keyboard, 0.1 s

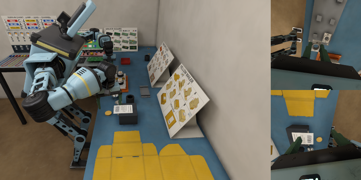R -133 531 665, -1 100 -1, -94 -1 -33, 102. L -227 629 1348, 2 100 0, 100 -2 6, 27. Base. Camera 700, 0 55 84, 100 -1 0

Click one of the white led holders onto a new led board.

L> d9 r13 s21 x27
